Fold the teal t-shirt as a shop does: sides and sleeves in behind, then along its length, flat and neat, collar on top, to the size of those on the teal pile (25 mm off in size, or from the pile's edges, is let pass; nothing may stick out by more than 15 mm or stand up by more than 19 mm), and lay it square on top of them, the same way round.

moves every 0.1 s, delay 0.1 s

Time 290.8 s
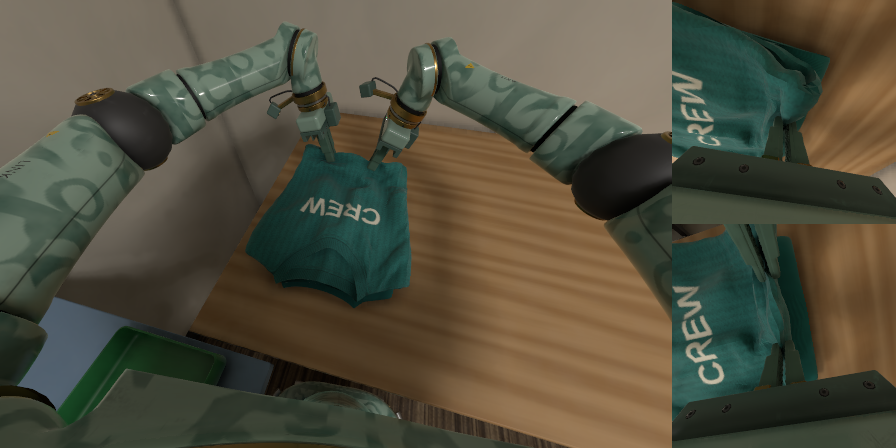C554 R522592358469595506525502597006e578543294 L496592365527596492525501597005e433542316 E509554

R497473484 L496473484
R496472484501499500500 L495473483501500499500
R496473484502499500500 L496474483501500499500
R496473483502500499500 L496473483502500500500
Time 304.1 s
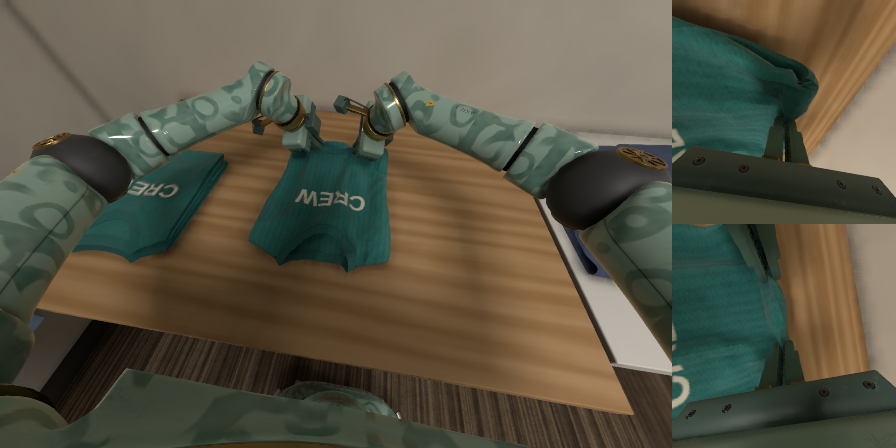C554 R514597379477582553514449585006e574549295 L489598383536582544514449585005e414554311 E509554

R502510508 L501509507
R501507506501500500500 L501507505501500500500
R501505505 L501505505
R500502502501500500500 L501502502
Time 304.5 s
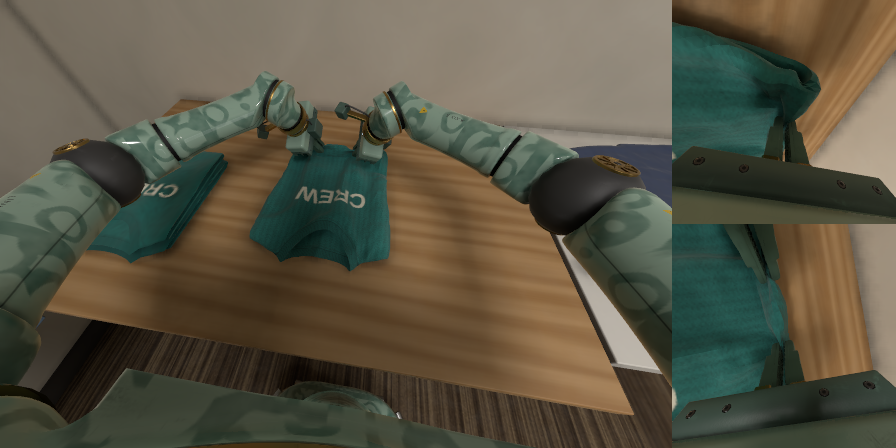C554 R515601383477581554514448584006e570551295 L489602387535582545514448584005e418556311 E509554

L500500500
R500499499
hold
hold
hold
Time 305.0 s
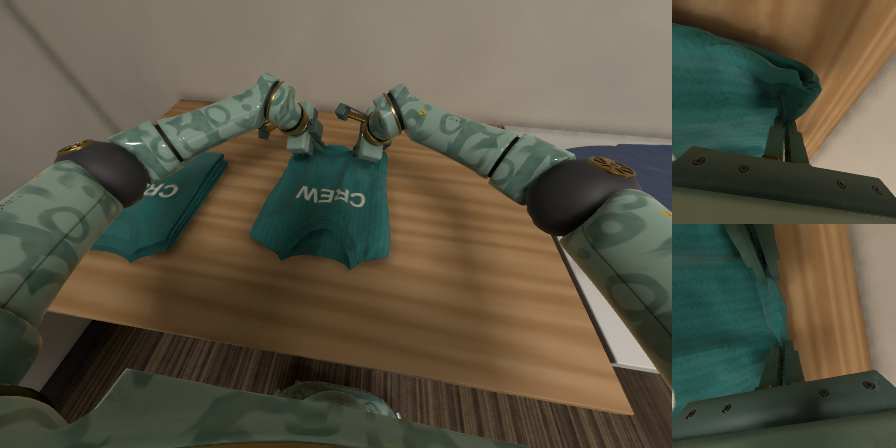C554 R515601383477581554514448584006e570552295 L489602387535582545514448584005e418556311 E509554

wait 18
R500499500500500500507 L500499500500500500507
hold
R500499499500500500510 L500499499501500500510
R500499499 L500499499
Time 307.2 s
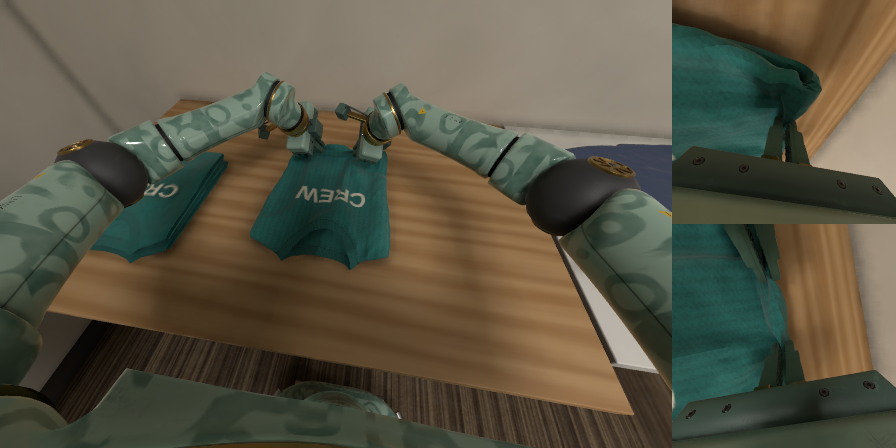C554 R515601383477581554514448584006e570552295 L489602387535582545514448584006e418556311 E509554

L500499499500500500500
hold
hold
R500499499501500500493 L500499499500500500493
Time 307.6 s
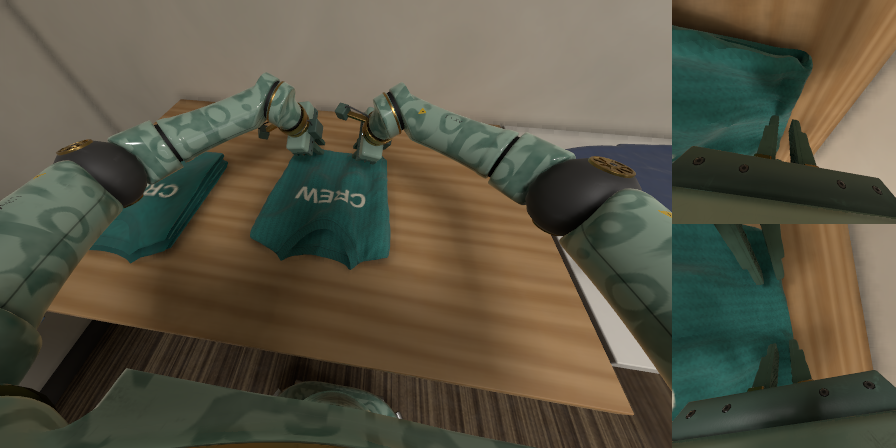C554 R515601383477581554514448584016e570552295 L489602387535582545514448584016e418556311 E509554

hold
hold
R500499500500500500504 L500499500500500500505
hold
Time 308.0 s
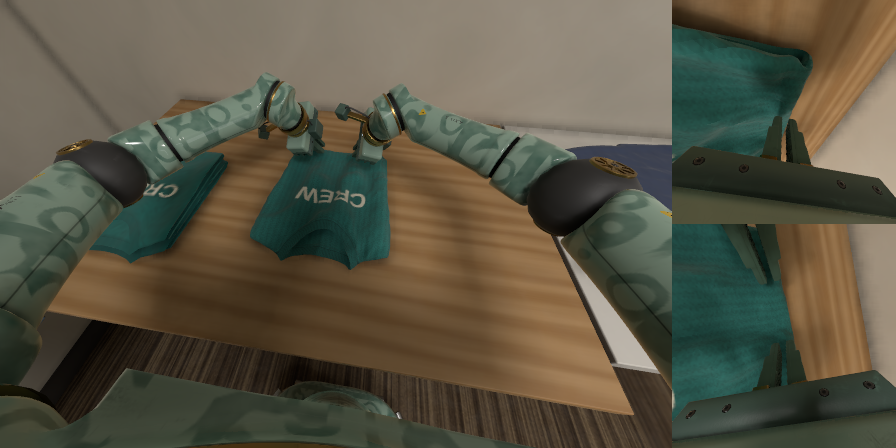C554 R515601383477581554514447584008e570552295 L489602387535582545514448584007e418556311 E509554

R500497499500500500508 L500498499500500500509
R500496498 L499496498
R501496498500500499510 L499495498500500500510
R501495498 L499495498
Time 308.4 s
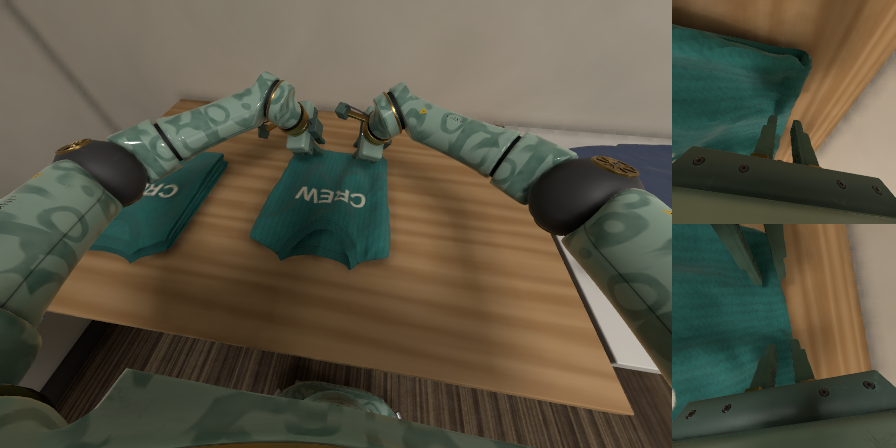C554 R515601383477581554514448584020e570551295 L489601387535582545514448584020e418556311 E509554

R501494498500500500504 L499494498500500500504
R502491498 L498491498
R503487497500500500504 L497488497501500500504
R503483495 L496485496
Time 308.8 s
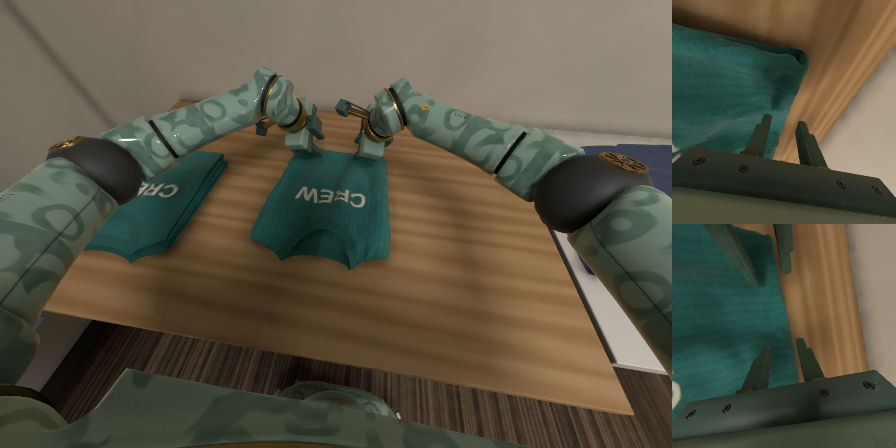C554 R515598382477581554514448584034e572550295 L489599386535582545514448584034e417555311 E509554

R503481493500500500504 L495482495500500500504
R503480493 L495480494
R504481492500500500503 L494481493500500500503
R504484491499502500500 L493483493499501501500
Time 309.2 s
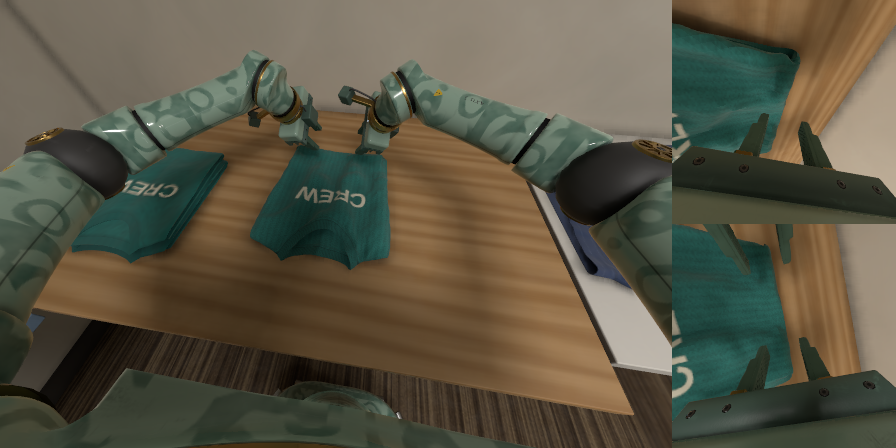C554 R517591380477581554514447584042e576546295 L487592385535582545514447584042e414552311 E509554

R505489490497505501500e506495500 L493485492499503503500
R504492487495510501500e503495500 L492487490498506506500
R505493484493513501500 L491489488497508508503
R504493481492515501500 L490488488497508509500
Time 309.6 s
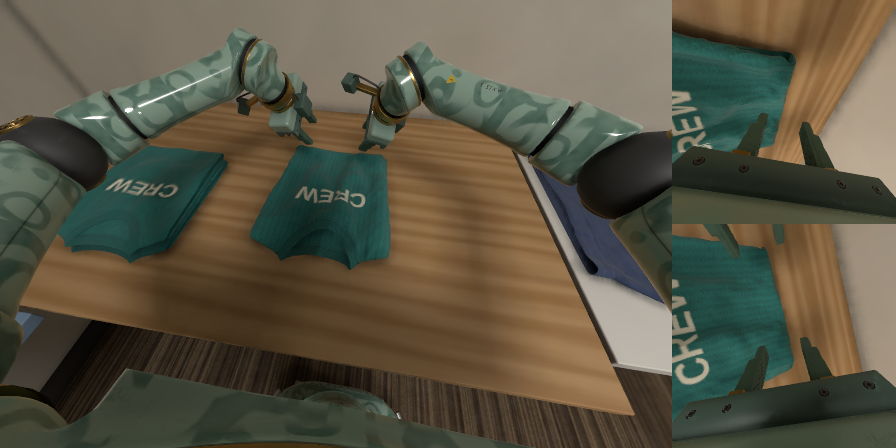C554 R519585376481583553521451585045e579542294 L483585381534584543520450584045e410547311 E509554

R503494478492515501503 L489489486497508509500
R502495476492515501500 L489489485497508509500
R502495474492515502500 L488489484497509509503
R502495473492515502500 L487490484497509509500
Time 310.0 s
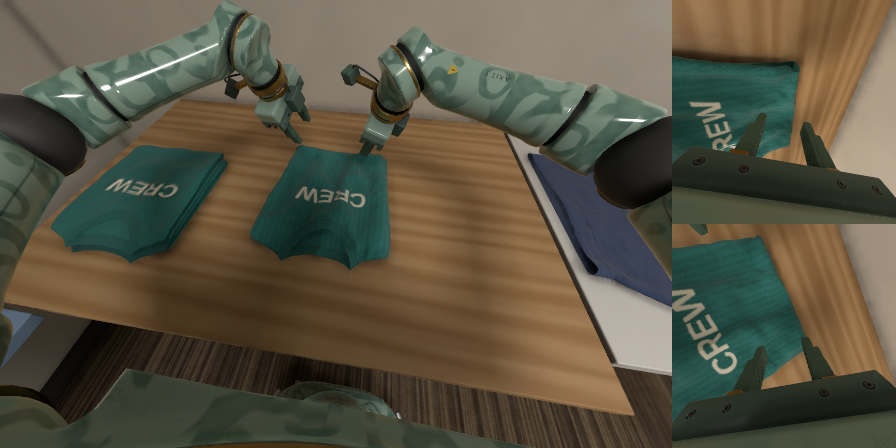C554 R520583367490588546541461583048e580538294 L479581376527590535536457583048e409540310 E509554

R501496472492515501500 L487490484497508509500
R500496470491515501500 L487491483497508509500
R499497470491515501500 L487491482497508509503
R499497470492515501500 L487492482497508509500
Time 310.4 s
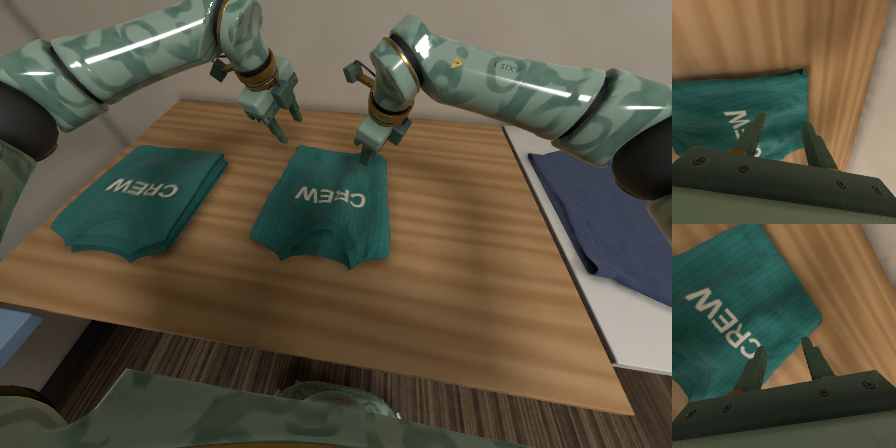C554 R520581355497593537560472575048e581534294 L473577369519594529551466579051e406534309 E509554

R498497471492515502500 L487493483497508509500
R498498473492515502500 L487494483496508509500
R497499474492515501500 L488495483496508509500
R496500475493514501500 L489496484497509507500
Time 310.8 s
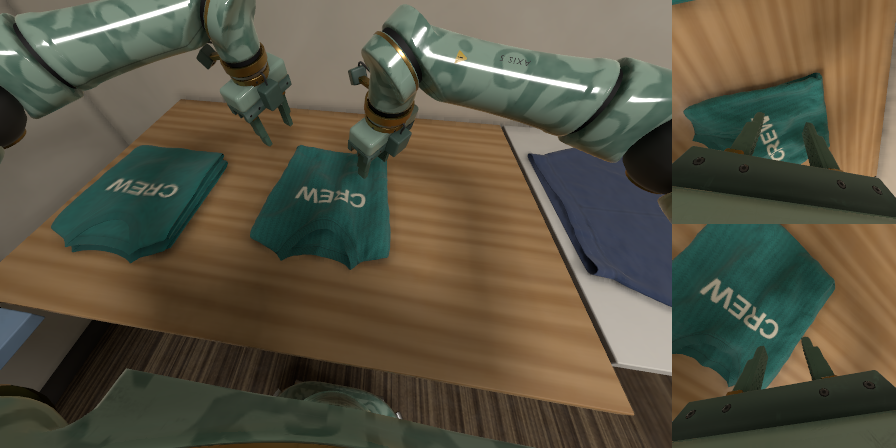C554 R519580343502596527576482562048e581532294 L468574362509597523565477573054e404529308 E509554

R495500477494513502500 L490497484497511505500
R495502479495513502500 L491497484497512504500
R496503480496513502500 L493497483497512503500
R495504480497513502500 L493497483497512502500
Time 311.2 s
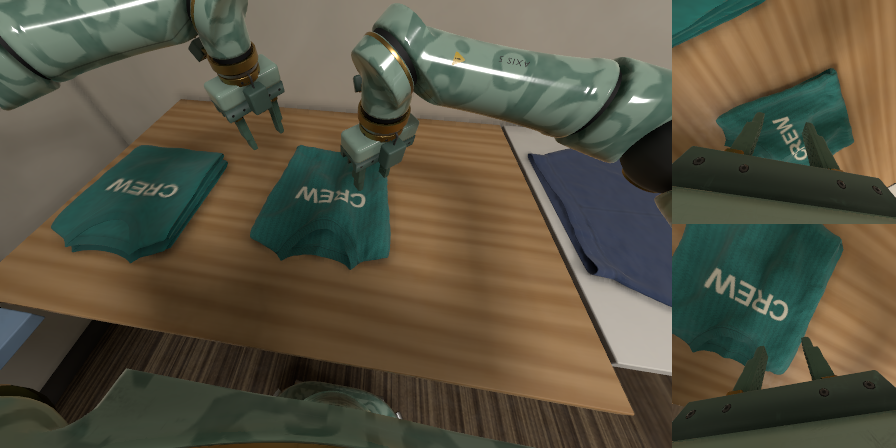C554 R517581333504598517588488547048e581532294 L463572355504598517577486562054e401525306 E509554

R495506479497513501500e499511501 L493497483497513501500
R495507480497512501500 L493498483497513501500
R494509480496512502500 L494498482497513502500
R494509480496512502500 L494497482497512502500
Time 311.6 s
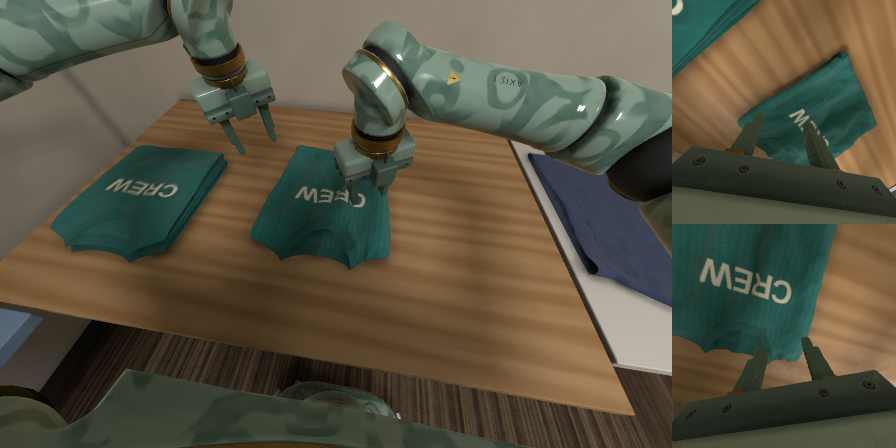C554 R515583324504599512595492529048e580536294 L460571348505599513588490547054e397524303 E509554

R494511480497513502500 L495497482496512502500
R494512480497513502500 L495498482496513502500
R493513481497512502500 L495499482497513502500
R493513482497512502500 L496499482497512502500
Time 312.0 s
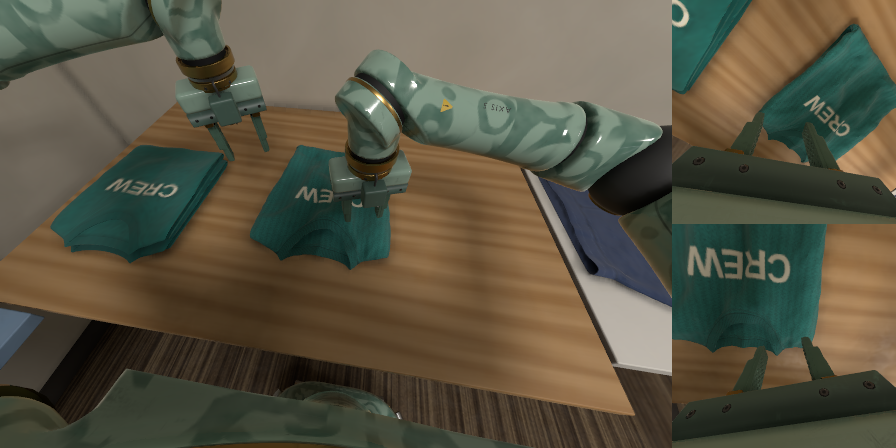C554 R513588316503600507599496511048e580542294 L458571341503600507595495531054e394523301 E509554

R493512484497511501500 L496499484497511502500
R494511487497509501500 L497499486498509501500
R495510488498508501500 L497499487498508501500
R496509489498507501500 L498499489498507501500
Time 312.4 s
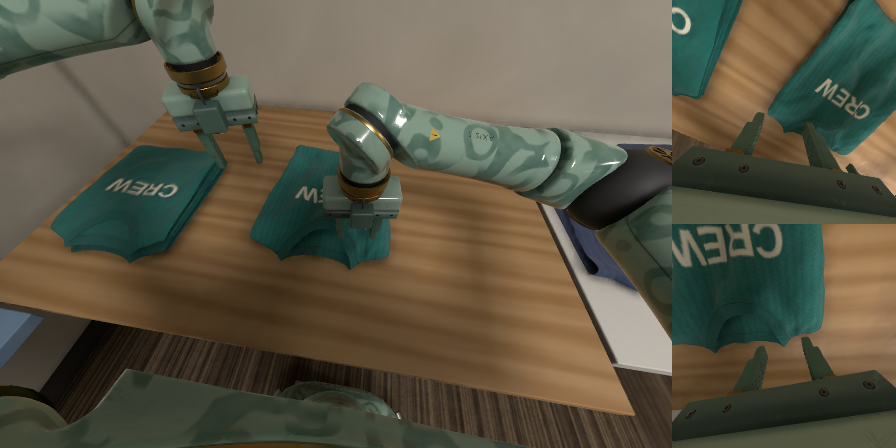C554 R509594310502600502600498495048e578548294 L456570334502600503599498515054e391522299 E509554

R496507491499506501500 L498499491498506501500
R497505494499505501500 L499499493499504501500
R497504495499503501500 L499499494499503501500
R498503497 L499500496499502500500
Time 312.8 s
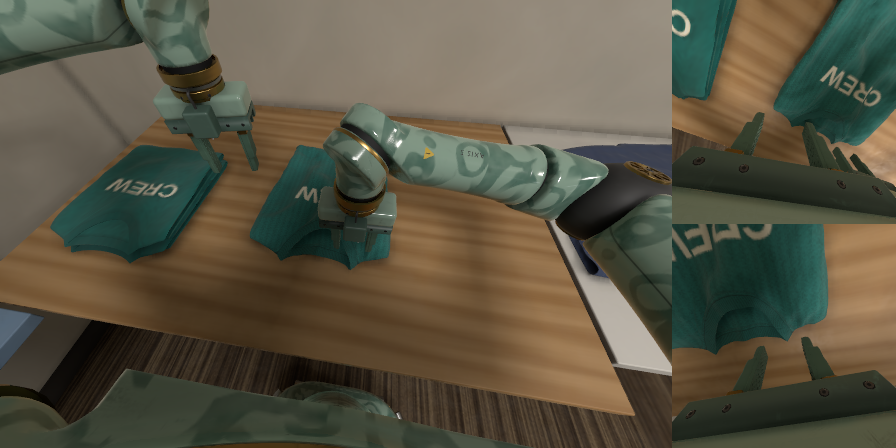C554 R508597306500600500599500486048e578552293 L455570330500600501600499506054e390521298 E509554

R499501498500501500500
R500500499
hold
hold
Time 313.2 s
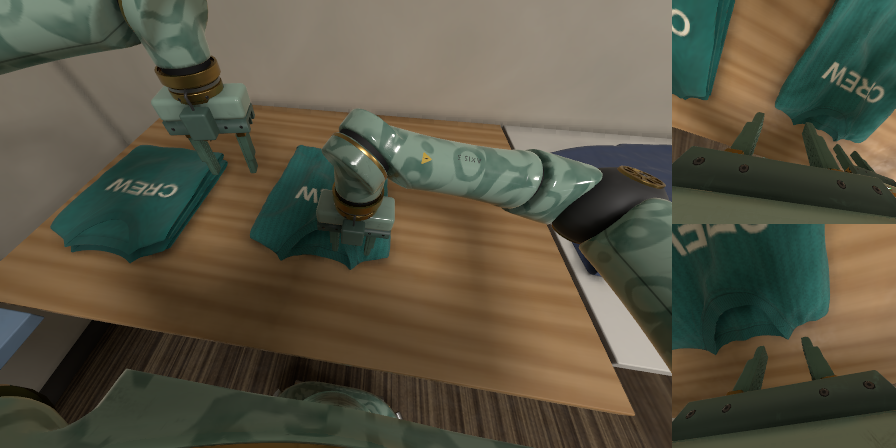C554 R507598305500600500599500484048e577553293 L455570329501600500600500504054e390522297 E509554

R500502500
R500505500
R501509500
R501513500
R501516501
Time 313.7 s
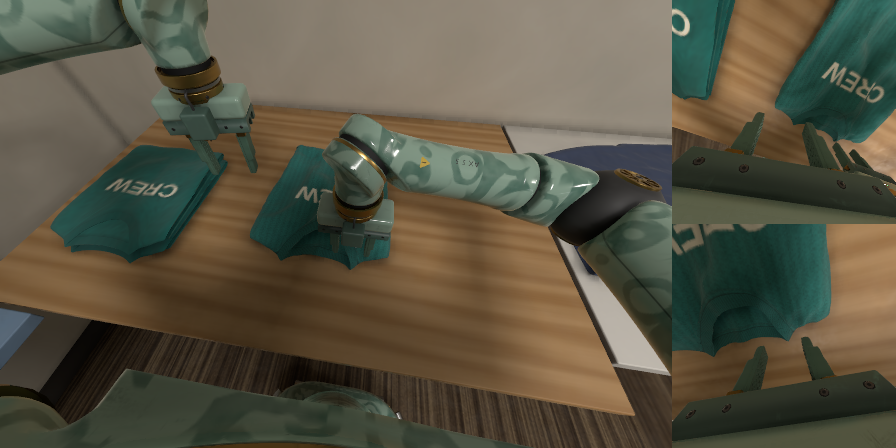C554 R507600305500600500599500484048e577555293 L455570329500600500600500504054e390522297 E509554

R501517501e502505498
R501516500
R501514500
R501512500
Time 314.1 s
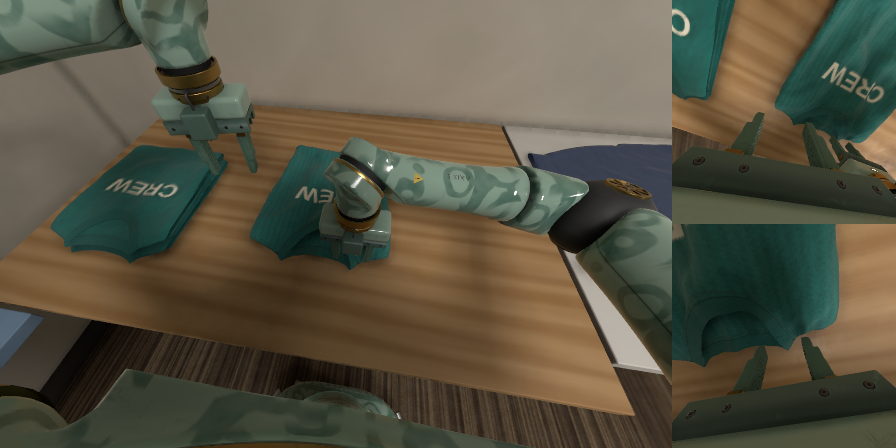C554 R508607306500600500599500484048e578558292 L455570329500600500600500504054e390522298 E509554

R501508500
R500504500
hold
R500499499500499500500
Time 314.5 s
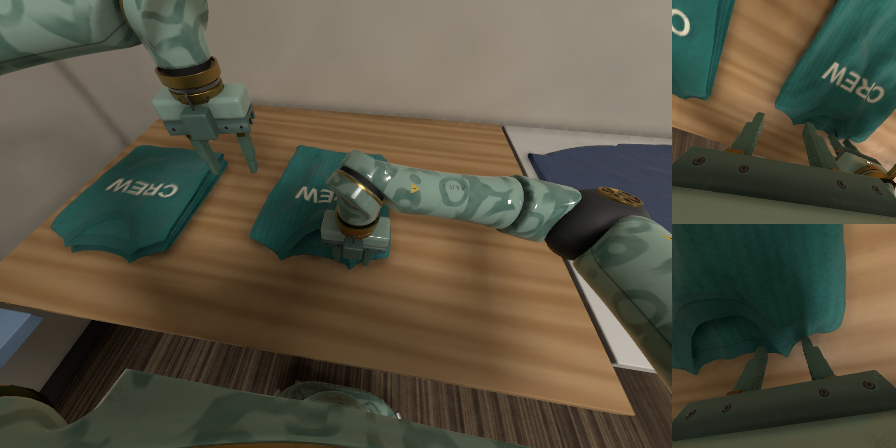C554 R508611306500600500599500484048e578560291 L455570329500600500600500504054e390522298 E509554

R500499499
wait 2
R500500500
R500501500
R500503499
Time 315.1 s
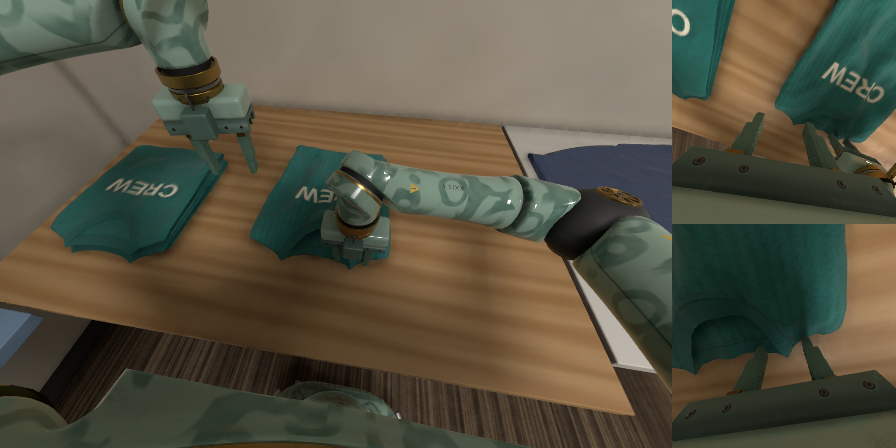C554 R508611306500600500599500485048e578560291 L455570329500600500600500504054e390522298 E509554

R500503499
R500503500
R500503500
R500503499500500500496
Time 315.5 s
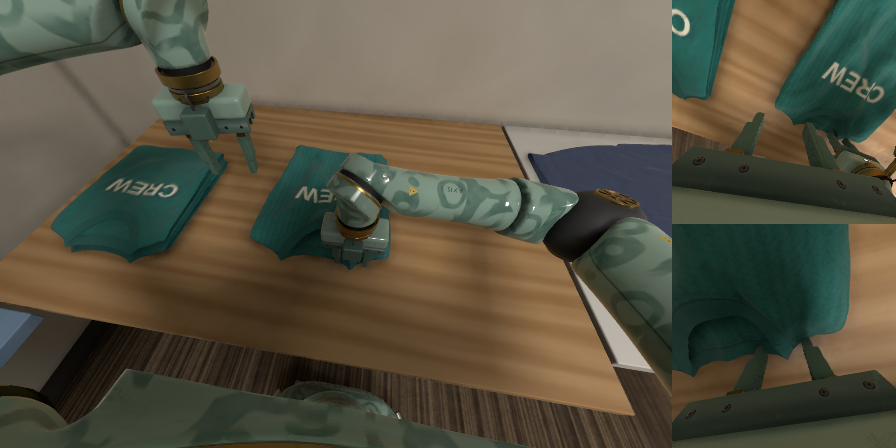C554 R508613306500600500599500485048e578561291 L455570329500600500600500504054e390522298 E509554

R500503499
hold
R500503500500500500497
hold
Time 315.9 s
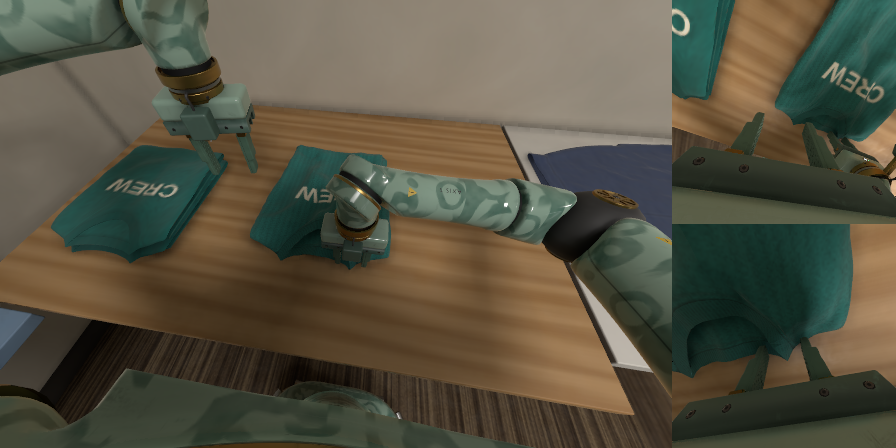C554 R508613306500600500599500485045e578561291 L455570329500600500600500504054e390522298 E509554

hold
R500502500500500500496
hold
hold
